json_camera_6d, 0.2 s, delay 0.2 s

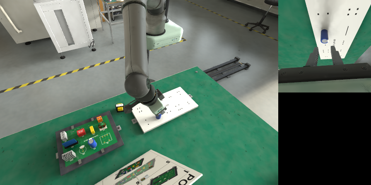R 89 68 585, 42 41 81, -48 -66 58, 32. Camera 578, 2 -65 -76
{"arm": {"position": [0.089, 0.068, 0.585], "rotation": [-0.771, 0.631, 0.085, -0.477, -0.661, 0.579], "gripper": 0.032}}

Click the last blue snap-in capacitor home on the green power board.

{"arm": {"position": [0.089, 0.067, 0.583], "rotation": [-0.826, 0.534, -0.183, -0.529, -0.619, 0.580], "gripper": 0.032}}
